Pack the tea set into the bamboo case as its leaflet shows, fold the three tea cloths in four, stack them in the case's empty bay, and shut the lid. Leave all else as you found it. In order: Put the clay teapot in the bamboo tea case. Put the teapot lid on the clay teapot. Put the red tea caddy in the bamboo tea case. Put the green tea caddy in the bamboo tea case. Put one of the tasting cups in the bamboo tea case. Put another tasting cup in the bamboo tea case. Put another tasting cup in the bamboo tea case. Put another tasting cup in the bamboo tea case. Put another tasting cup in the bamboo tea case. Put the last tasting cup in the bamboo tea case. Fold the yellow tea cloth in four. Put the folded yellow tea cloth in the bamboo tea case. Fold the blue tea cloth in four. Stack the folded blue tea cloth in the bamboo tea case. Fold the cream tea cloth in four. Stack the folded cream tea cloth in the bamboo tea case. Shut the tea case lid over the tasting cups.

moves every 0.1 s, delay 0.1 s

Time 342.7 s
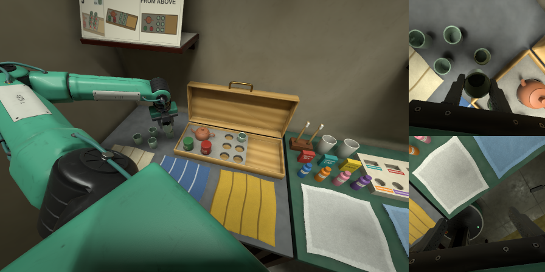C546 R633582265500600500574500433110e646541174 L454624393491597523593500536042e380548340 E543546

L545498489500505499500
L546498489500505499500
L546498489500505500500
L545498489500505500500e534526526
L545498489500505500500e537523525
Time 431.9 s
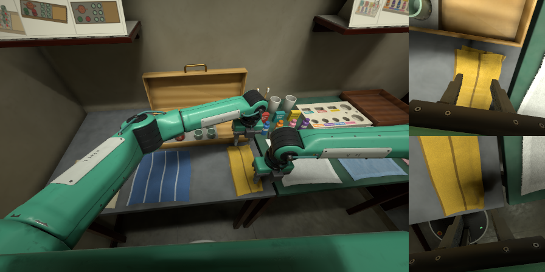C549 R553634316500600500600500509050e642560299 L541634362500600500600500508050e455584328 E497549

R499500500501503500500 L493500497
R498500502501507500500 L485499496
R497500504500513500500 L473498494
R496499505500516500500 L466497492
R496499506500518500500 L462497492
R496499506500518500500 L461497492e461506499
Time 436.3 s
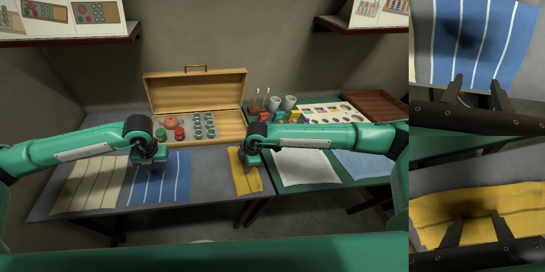C549 R544653341500600500510500401050e629573312 L455629325500600500600500508050e367585298 E497549

R500503499
hold
hold
R500502499500500500493
hold
R500502499500500500497
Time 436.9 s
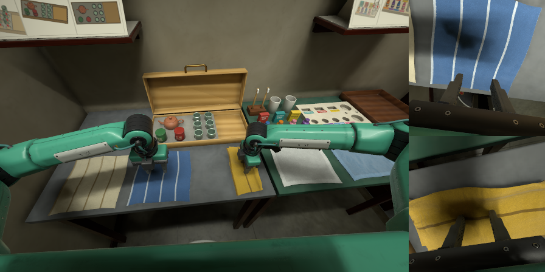C549 R544654341500600500510500401043e629574313 L455629325500600500600500508050e367585298 E497549

hold
hold
hold
R500503499500500500493
hold
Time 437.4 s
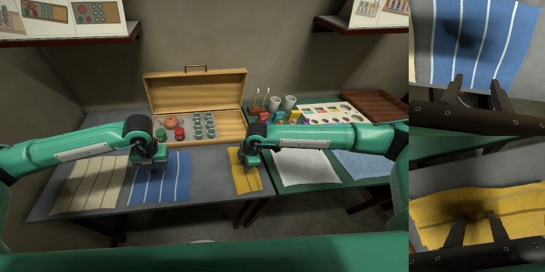C549 R544654341500600500510500401033e629574313 L455629325500600500600500508050e367585298 E497549

R500503499500500500497
hold
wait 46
R501503499500500500493
hold
R500502498500500500497
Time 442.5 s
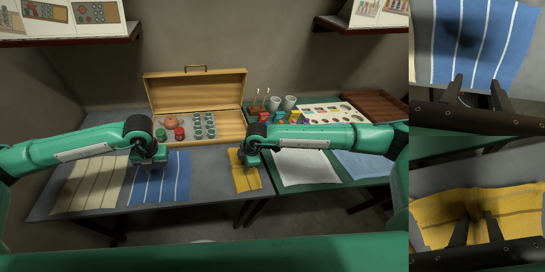C549 R544654341500600500510500401023e629574313 L455629325500600500600500508050e367585298 E497549

hold
hold
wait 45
R501503499500500499493
hold
R500503499500500500497
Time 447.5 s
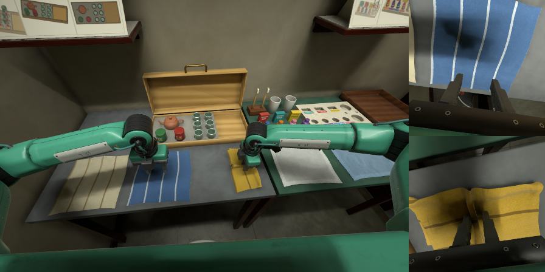C549 R544654341500600500510500401014e629574313 L455629325500600500600500508050e367585298 E497549

hold
R500503498500500500497
hold
R500503498500500500497
hold
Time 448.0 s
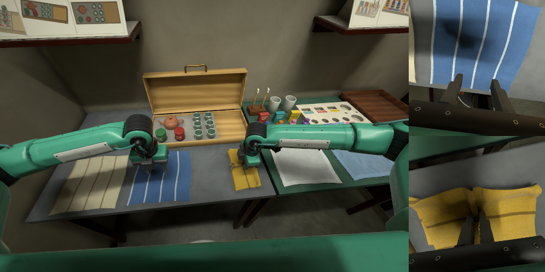C549 R544654341500600500510500401009e629574313 L455629325500600500600500508050e367585298 E497549

R501503498
hold
R501503498499500500497
hold
hold
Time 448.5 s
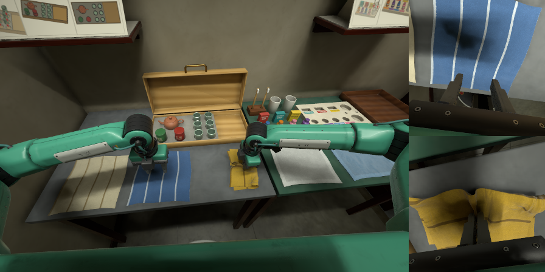C549 R544654341500600500510500401003e629574313 L455629325500600500600500508050e367585298 E497549

R500503499500500500497
R500502499
R500498498
R500493498500500500504
R500485499
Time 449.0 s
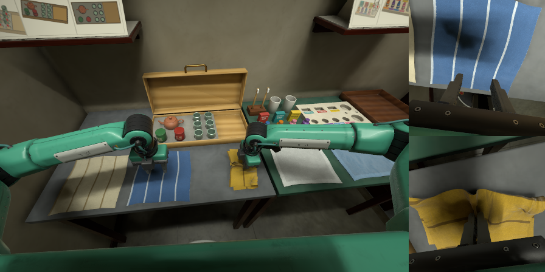C549 R544653341500600500510500401003e629574313 L455629325500600500600500508050e367585298 E497549

R500479499
R500477500
R500477499
R500476499
R500476499
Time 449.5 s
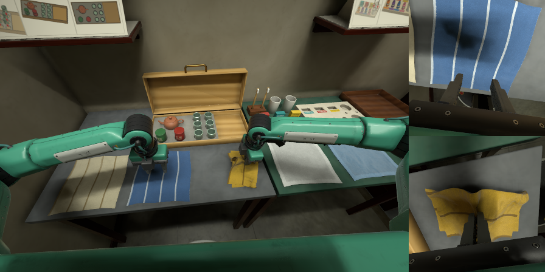C549 R544643341500600500511500401003e630569312 L455629325500600500600500508050e367585298 E497549

R500477500e501486501
R500477499
R500476500
R499476500
R499476501
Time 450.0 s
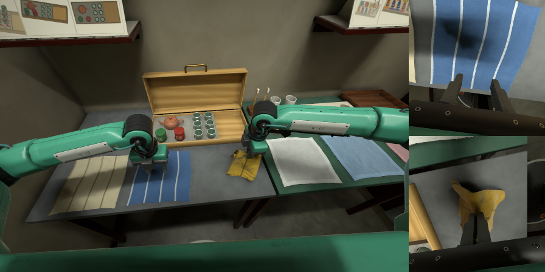C549 R544630341500600500511500401003e631563312 L455629325500600500600500508050e367585298 E497549

R499475501
R499474502
R498475502
R498480502
R498486501
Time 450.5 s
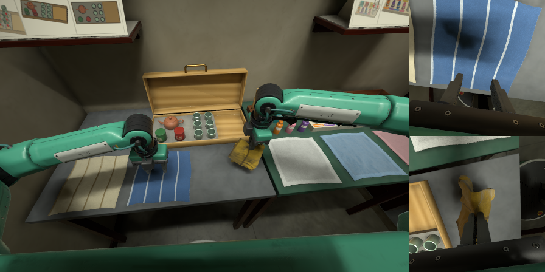C549 R543617342500600500511500401003e631558312 L455629325500600500600500508050e367585298 E497549

R500493500
hold
hold
hold
hold
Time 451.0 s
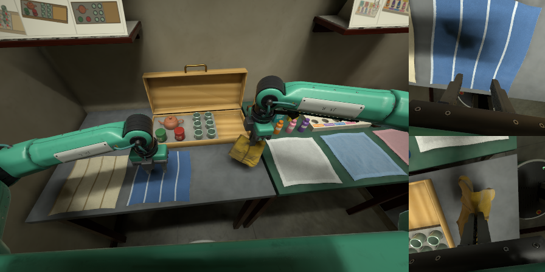C549 R543613343500600500511500401003e631556313 L455629325500600500600500508050e367585298 E497549

hold
hold
hold
hold
hold
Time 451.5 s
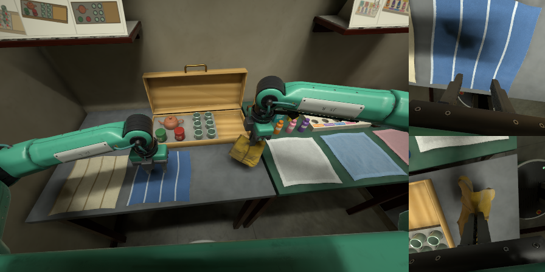C549 R543613343500600500511500401003e631556313 L455629325500600500600500508050e367585298 E497549

hold
hold
hold
hold
hold
R498503504
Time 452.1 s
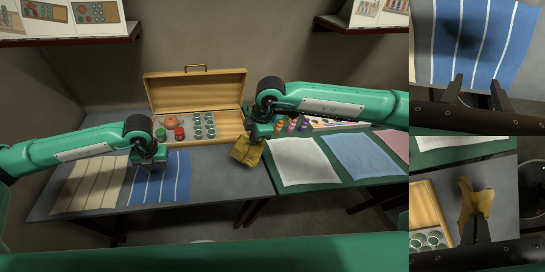C549 R543613343500600500511500401003e631556313 L455629325500600500600500508050e367585298 E497549

R497506510
R495509517
R494511522e489502510
R493513524e486501512
R493513524
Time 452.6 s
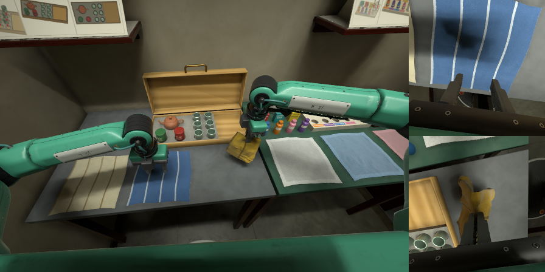C549 R541617351500600499511499401003e628557316 L455629325500600500600500508050e367585298 E497549

R494513524
R494512524
R496512523
R496512521
R497512520
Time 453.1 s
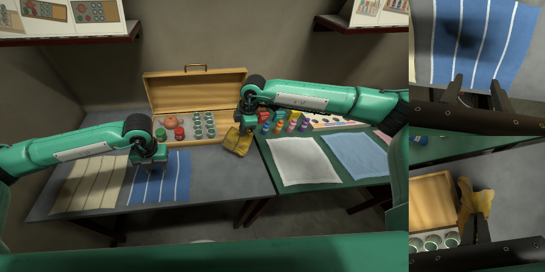C549 R538623364500600500511500401003e621559321 L455629324500600500600500508050e367584298 E497549

R497511519
R498511520
R498511520
R498511520
R498510519
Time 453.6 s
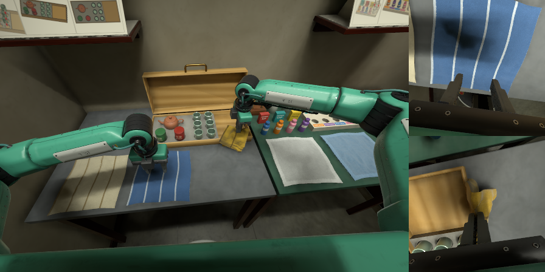C549 R536629374500600500511500401003e615562325 L455629324500600500600500508050e367585298 E497549

R498510519
R498511520
R498511520
R498510520
R498509520
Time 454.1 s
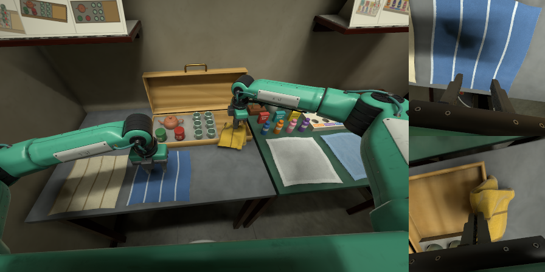C549 R535634384500600500511500401003e609565328 L455629324500600500600500508050e367585298 E497549

R498509521
R498510520
R498511520
R498512519
R498512519
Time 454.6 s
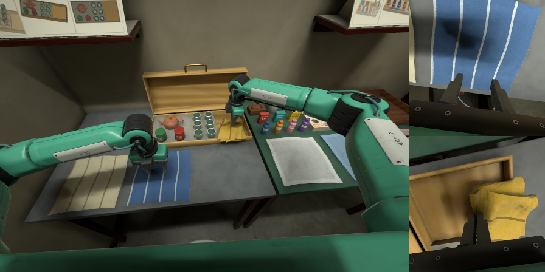C549 R534639396500600500511500401003e601568331 L455629324500600500600500508050e367584298 E497549

R498513518
R498514518
R499514517
R499513517
R499511514
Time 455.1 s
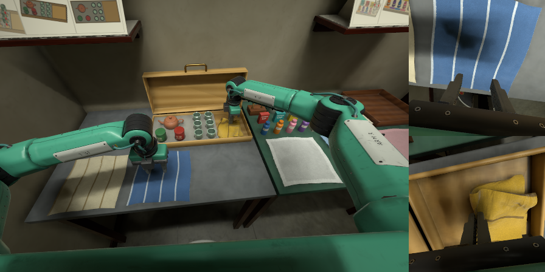C549 R533646406500600500511500401003e591572334 L455629324500600500600500508050e367584298 E497549

R499508510
R500504505
hold
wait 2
R502501500500499500500
R504501501500498500500
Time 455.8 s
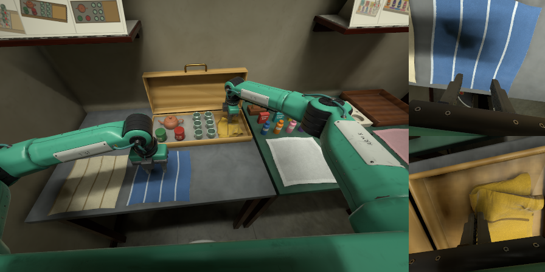C549 R533649410500600500511500401003e586574335 L455629324500600500600500508050e367584298 E497549

R506501502500497500500
R507501503500496500500
R507502503500496499500
R505502502500497499500
hold
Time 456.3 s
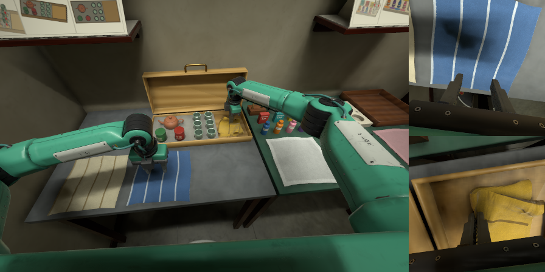C549 R535649411500600500515500401003e586574335 L455629324500600500600500508050e367585298 E497549

hold
hold
R501500500500500500510
R501499500500500500527
hold
R500498500501500500516
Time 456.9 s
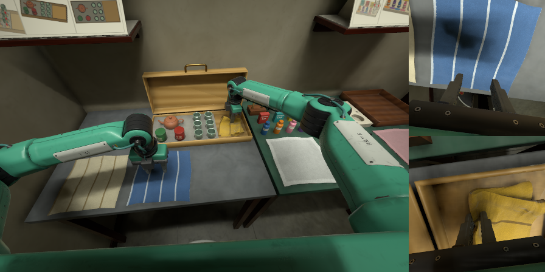C549 R536649412500600500517499401024e585574336 L455629324500600500600500508050e367585298 E497549

R500494501
R500489500
R500484499
R500480498
R499477494500498500500
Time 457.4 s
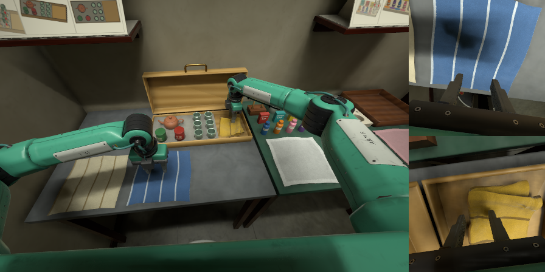C549 R536646412500600500517500401040e586572336 L455629324500600500600500508050e367584298 E497549

R498477488500496500507
R497477480500493500500
R496477476499491500503
R497481478499492500500
R498486484500495500500
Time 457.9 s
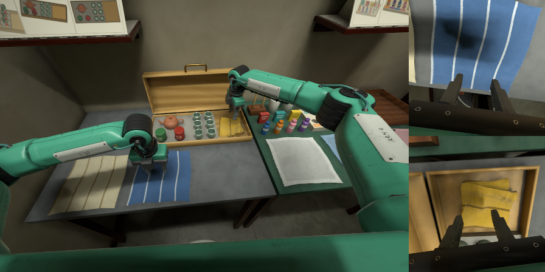C549 R535633405501600500526500403050e594566334 L455629324500600500600500508050e367585298 E497549

R499493491500497501500
hold
hold
hold
R494500493500497500500
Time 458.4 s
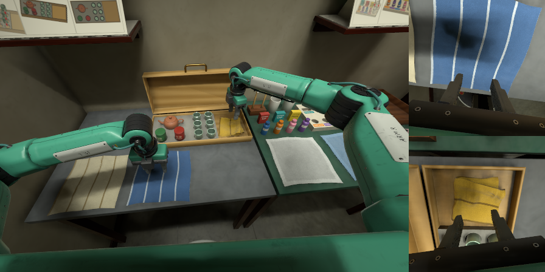C549 R534629401500600500531500405050e598564333 L455629324500600500600500508050e367585298 E497549

R487500485500493500500e500496500 L500501498
R479499476500488500500 L500502496
R473499470500485500500 L500502494
R470499467500483500500 L500503493
R470499466500483500500 L500503493
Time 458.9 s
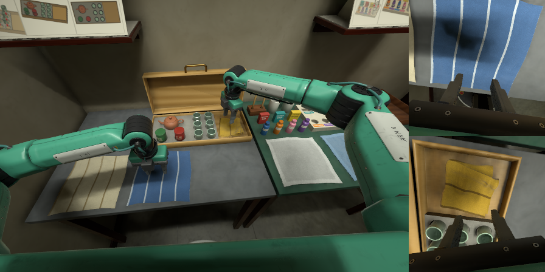C549 R527629393500600500545500411050e598563333 L455630323500600500600500508050e367585298 E497549

R470499466500483500500 L501504492
R470499466500483500500 L501505490
R469499469500482500500 L501505489500501500500
R468501472499482500500 L501505488
R468503478499482500500 L501506489
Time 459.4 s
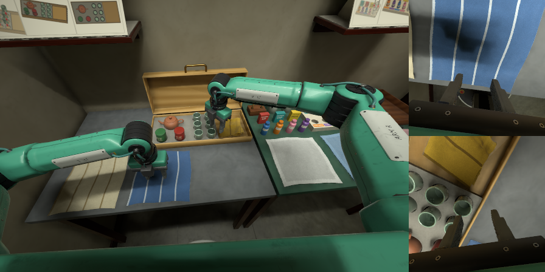C549 R511628376500600501571500429050e594563335 L456632319500600500600500508050e366586297 E497549

R467505482500482500500 L500507490
R467506485500482500500 L500507490
R467506485500482500500 L500508491500501500500
R467506485500482500500 L500509492
R467506485500482501500 L500509493500500500497
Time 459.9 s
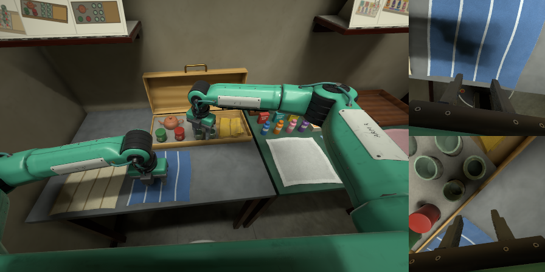C549 R496630367500600500588500453050e582564338 L456634315500600500600500507050e366588295 E497549

R467506485500482501500 L500510494
R467507486500483500500 L500511495
R467507486500483500500 L500511495
R466508486500484500497 L500510496
R465511489500487500500 L500509497
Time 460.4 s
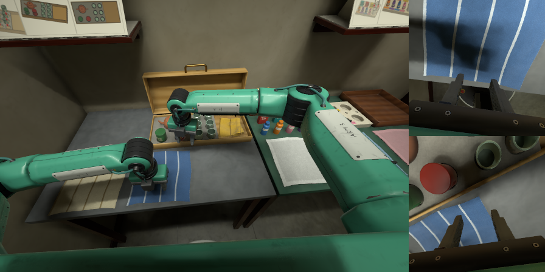C549 R477634359500600500599500486050e567567339 L456640312500600500600500507047e365591293 E497549

R463516491500490500500 L500508498
R462519493500492500500 L500507498
R462519494500494500500 L500505498500500500497
R469515495501496501500 L500504498500500500497
R478511496501497501497
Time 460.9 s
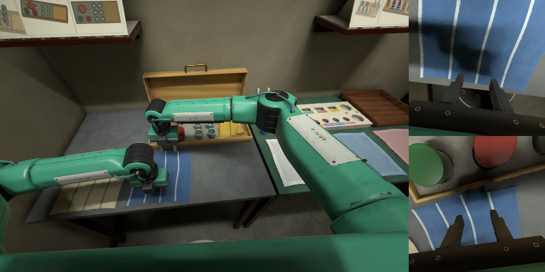C549 R457641355501600499600499504047e547571338 L456644311500600500600500507044e365592292 E497549

R490506498
hold
L501501499
R501500499
hold
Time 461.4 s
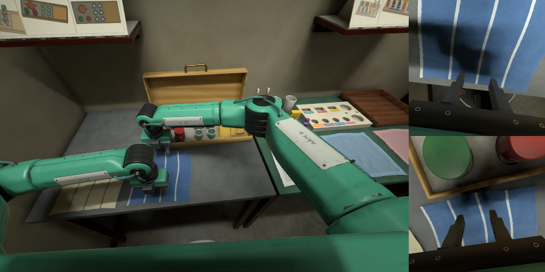C549 R451644354500600500600500507044e541573336 L455644311500600500600500507044e365592292 E497549

hold
hold
hold
R502500500 L502500499
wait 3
R500505499 L500505500
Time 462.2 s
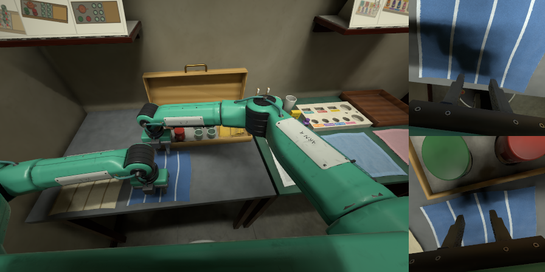C549 R452644354500600500600500507044e542573336 L456644311500600500600500507044e365593292 E497549

R500510499 L499510500
R500516499 L498516499
R499519499 L498518499
R499518499 L499517499
R500514500 L500513499
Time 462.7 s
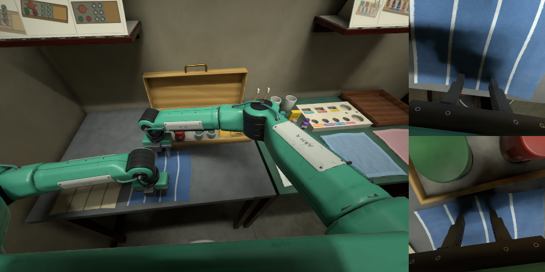C549 R451651354500600500600500507044e541576335 L455651311500600500600500507044e365594290 E497549

R501509499 L500508499
R501505498 L500505499
hold
hold
L501502499
L501503499
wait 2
R500502499500500500493 L501503499500500500493
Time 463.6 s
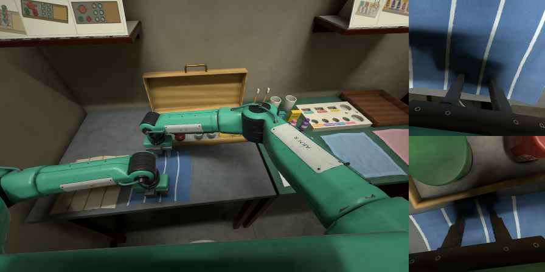C549 R451654354500600500600500507044e540578335 L455654311500600500600500507044e365596289 E497549

hold
R501502499500500500493
L500503499500500500493
R501502499500500500493
L501503499500500500493
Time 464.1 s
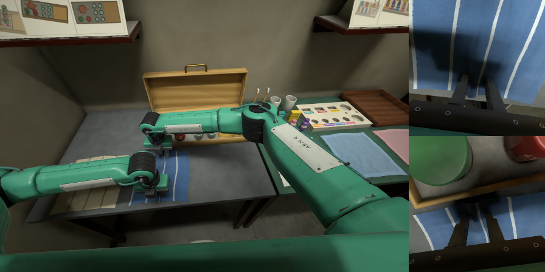C549 R451654354499600500600501507023e540578335 L455653311500600500600500507030e365596289 E497549

R501502499500500499497
L500503499500500500497
hold
hold
R501502499500500500493 L501503499500500500493
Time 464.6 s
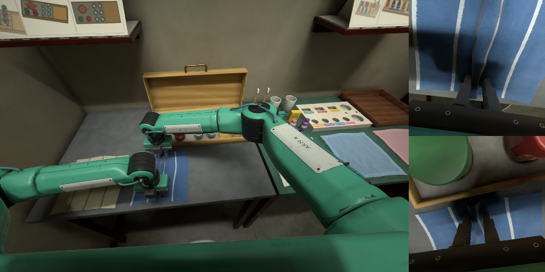C549 R451654354500600500600500507020e540578335 L455653311500600500600500507020e365596289 E497549

hold
R501502499500500500495 L501503499500500500495
hold
R501502499500500500497 L500503499500500500497
hold
R501502499500500500497 L500503499500500500497
hold
